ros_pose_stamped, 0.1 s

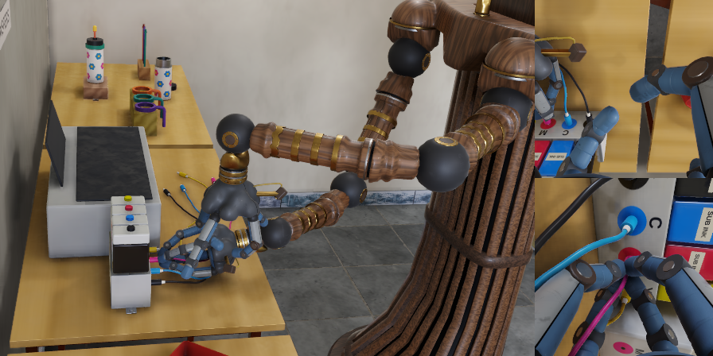R 898 130 49, 97 -10 -23, 9 -72 69, 0, tips 0 -8 179, 13 0 179, -1 12 178, -8 0 180. L 801 321 170, 0 -1 -100, -63 78 0, 25, tips 0 22 162, 146 0 158, 0 -22 163, -146 0 158. Base. Camera 1214 1594 959, -33 -85 -41, -94 32 9
right_pose: {position: {x: 0.8982, y: 0.1298, z: 0.0493}, orientation: {x: 0.738, y: 0.263, z: 0.560, w: 0.269}}
right_gripper: {position: 0.0004}
right_thumb: {thumb_x: 0.0000, thumb_y: -0.0084, thumb_z: 0.1789}
right_index: {index_x: 0.0129, index_y: -0.0001, index_z: 0.1787}
right_middle: {middle_x: -0.0010, middle_y: 0.0116, middle_z: 0.1784}
right_ring: {ring_x: -0.0080, ring_y: 0.0003, ring_z: 0.1795}
left_pose: {position: {x: 0.8015, y: 0.3206, z: 0.1701}, orientation: {x: 0.333, y: -0.943, z: 0.002, w: 0.002}}
left_gripper: {position: 0.0249}
left_thumb: {thumb_x: 0.0000, thumb_y: 0.0223, thumb_z: 0.1624}
left_index: {index_x: 0.1461, index_y: -0.0002, index_z: 0.1575}
left_middle: {middle_x: -0.0003, middle_y: -0.0222, middle_z: 0.1626}
left_ring: {ring_x: -0.1456, ring_y: -0.0001, ring_z: 0.1577}
base: {forward: 0.0000, left: 0.0000, turn_left: 0.000}

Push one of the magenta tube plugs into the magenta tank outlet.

right_pose: {position: {x: 0.9086, y: 0.1251, z: 0.0464}, orientation: {x: 0.741, y: 0.264, z: 0.557, w: 0.268}}
right_gripper: {position: 0.0000}
right_thumb: {thumb_x: 0.0000, thumb_y: 0.0029, thumb_z: 0.1723}
right_index: {index_x: -0.0050, index_y: 0.0000, index_z: 0.1678}
right_middle: {middle_x: 0.0002, middle_y: -0.0062, middle_z: 0.1676}
right_ring: {ring_x: 0.0120, ring_y: 0.0003, ring_z: 0.1665}
left_pose: {position: {x: 0.8016, y: 0.3208, z: 0.1700}, orientation: {x: 0.333, y: -0.943, z: 0.002, w: 0.003}}
left_gripper: {position: 0.0255}
left_thumb: {thumb_x: 0.0000, thumb_y: 0.0225, thumb_z: 0.1622}
left_index: {index_x: 0.1455, index_y: -0.0002, index_z: 0.1578}
left_middle: {middle_x: -0.0002, middle_y: -0.0224, middle_z: 0.1628}
left_ring: {ring_x: -0.1457, ring_y: -0.0002, ring_z: 0.1576}
base: {forward: -0.0001, left: 0.0000, turn_left: 0.000}
